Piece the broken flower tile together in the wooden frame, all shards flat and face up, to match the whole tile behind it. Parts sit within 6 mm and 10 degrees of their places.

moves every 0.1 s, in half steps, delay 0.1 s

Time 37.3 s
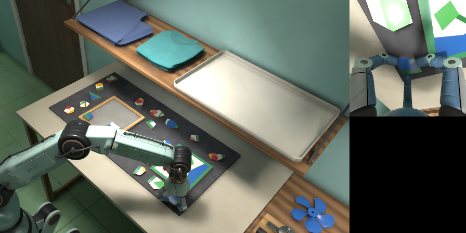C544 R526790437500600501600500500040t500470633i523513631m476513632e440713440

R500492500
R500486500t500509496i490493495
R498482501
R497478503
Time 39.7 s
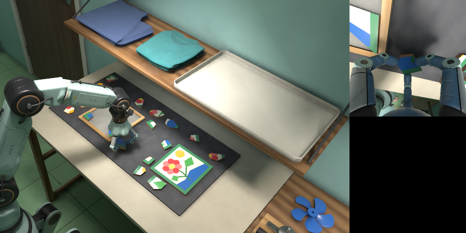C544 R465783502500600500557500418040t500470633i523513632m477513633e398686458

R426498579502536501500
R425500581502534501500
R428500576501532502500
R430500576501532502500
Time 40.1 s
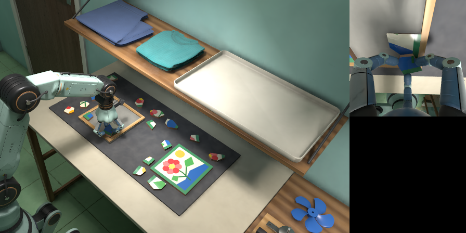C544 R449782520501600500533500406040t500470633i523513632m477513633e394686461

R438500567500530500500i491491494m510491493
R451500555502526499500
R464500541502518501500
R478500525501510502500
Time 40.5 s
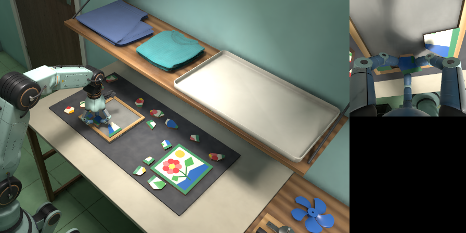C544 R436782534501600500512500401040t500470633i523512632m477513633e393687465

R489500511
R495498504502502499500
hold
R502500499
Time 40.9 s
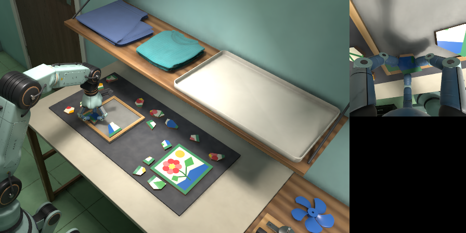C544 R432782538500600501507501400040t500470633i523512632m477513633e392688467

hold
hold
hold
R501506502500498500500
R501512502
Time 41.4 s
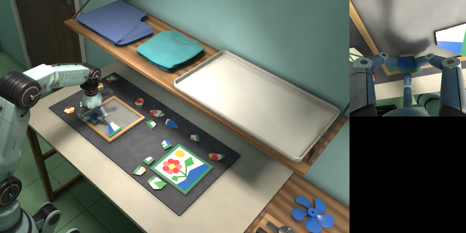C544 R433782538501600501507501400040t500470633i523512632m477513633e392688467

R501514502
R500514500t500509496i492492495m509490494
R500514500
R500512500
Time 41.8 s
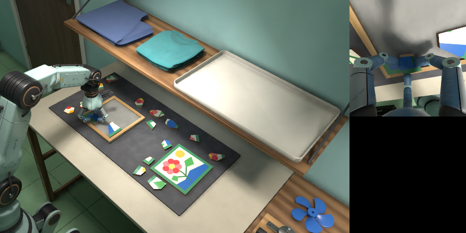C544 R433785538500600501507501400040t500470633i523512632m477513633e393688468

R498508499
hold
R498500499
hold
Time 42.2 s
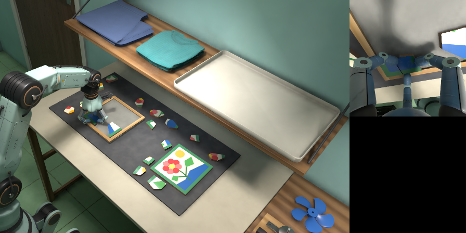C544 R432787538501600501507501400040t500469633i523512632m476512633e393688468

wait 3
Rt500505498i496496498m505495497
R500498500t500500501i499500500m501500500
R500496500t500498503i502501500m498501500
R500492500t500495506i504502500m496502500
R500488500i505503501m494503501
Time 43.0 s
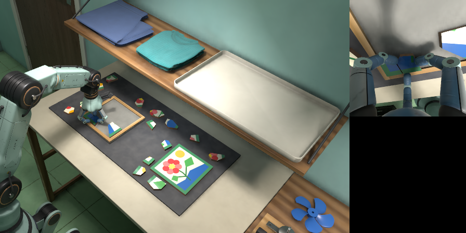C544 R432786538500600501507501400040t500469634i524512633m476513633e393688468

R502484499t500498500i506504503m494504503
R503486497t500501497i504504503m496503503
R505490495
R508494492500494500500
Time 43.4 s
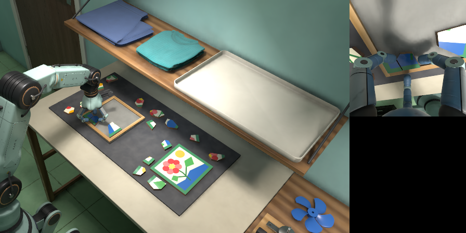C544 R432783538501600501507501400052t500465637i529516635m470516635e392688467

R514498484500486500500
R525500470498480501500
R536500459500472500500
R546500448500464500500
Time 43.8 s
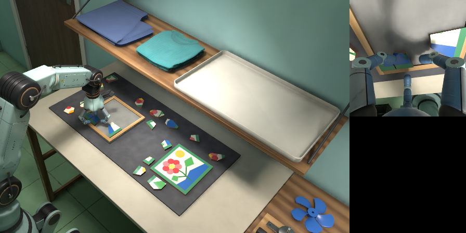C544 R436783534500600501517501401053t500466635i530517636m470517636e393687465

R553500436500458500500
R558500432500456500500
R560500432500456500500
R561500429500454500500
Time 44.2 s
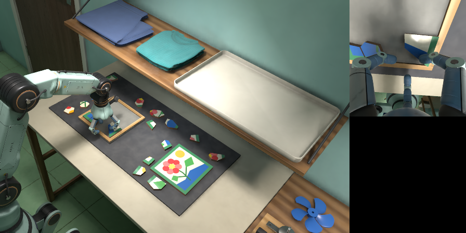C544 R447783520500600501545501411053t500466635i530517636m470517636e393685461

R563500427499452498500
R561500429499452498500
R560502432500454500500
R561512429498454501500
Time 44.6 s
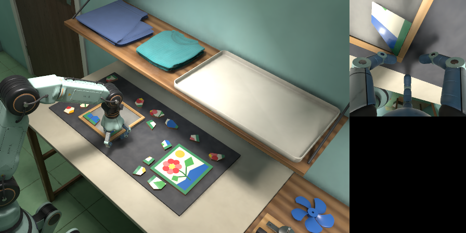C544 R460783505500600502573501432053t500466635i530517636m470517636e396685457

R561518429498454499500
R561514429499452498500
R560506432499454498500
R559502434499456498500
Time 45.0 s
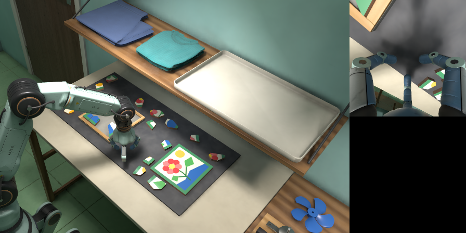C544 R474785489500600501592501462053t500466635i530517636m470517636e401687456

R555500437499458498500
R547502445500464500500
R536500457500472500500
R525500470499480498500
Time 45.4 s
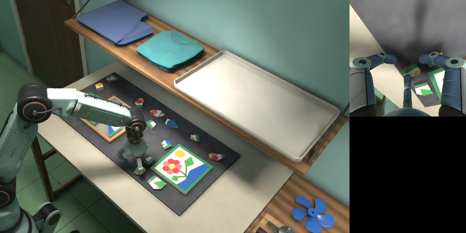C544 R486786475500600501600500491053t500466635i530517636m470517636e408690454

R514500484499488498500
R507502494
hold
R500500500
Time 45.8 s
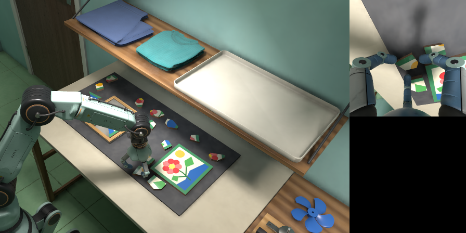C544 R489786471500600501600500501053t500466635i530517636m470517636e410691453

hold
hold
R502508499t500502498i499500500m501500500
R504514499t500504497i495498498m505498498
R504518499t500501498i499500499m501500499
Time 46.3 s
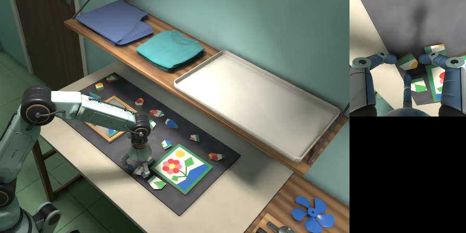C544 R490786471500600501600500501053t500467635i530517636m470517636e411691453

R501516498t500502499i496498499m504498499
R499512498t500504499i494496498m506496498
R500510500t500507498i491495497m509495497
Rt500505498i492495495m508495495
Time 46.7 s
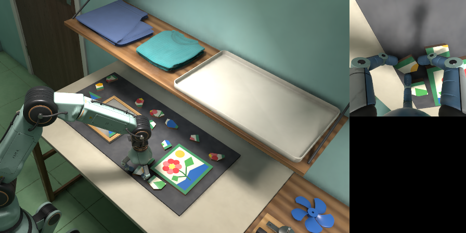C544 R490790470500600501600500501044t500470633i526515634m474515634e412692454

Rt500495501i505503500m495503499
Rt500494502i507504501m493504500
Rt500494502i508505501
Rt500498500i503502500m497502500
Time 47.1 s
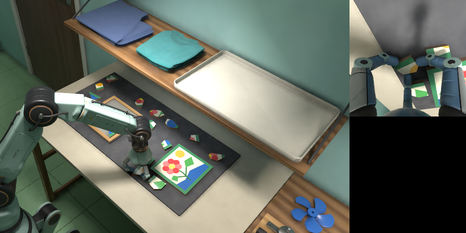C544 R490790470500600501600500501044t500469633i525514633m474515632e412692454

hold
Rm501500500
R500500500498500501500t500505500i495498500m506497500
Rt500505500i495497500
hold
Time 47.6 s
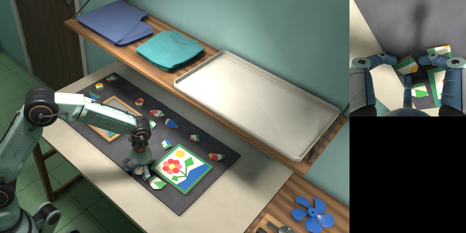C544 R490790470500600501600500501048t500468633i528516633m472516633e412692454

Ri496497500m504497500
Rt500507500i496498500m504497500
Ri496498500m500499500
Rt500502499i498499499m502499499
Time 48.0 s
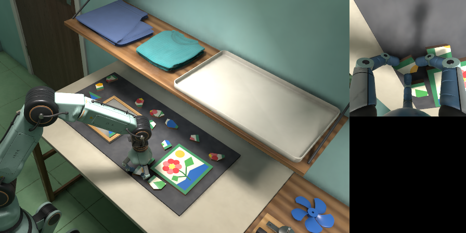C544 R490790470500600500600500501037t500473634i523513633m477513633e412692454

Rt500504496i494496496m507496496
Rt500507495i491494494m511493493
Rt500506497i493496496m509494495
Rt500506497
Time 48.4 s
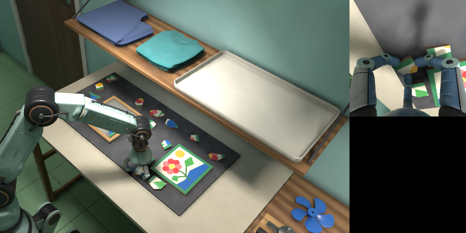C544 R490790470500600500600500501036t500474633i521512632m477514633e412692454

R500498500
R500494500
R500488500
R501484502
R499480504
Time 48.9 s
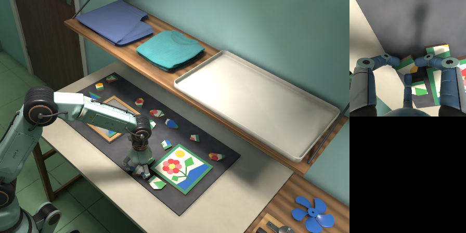C544 R490789470500600500600500501036t500474633i521512632m477514633e412692454

R498478507500502500500
R497486511500508500500
R497496519500514500500
R493500535500524500500
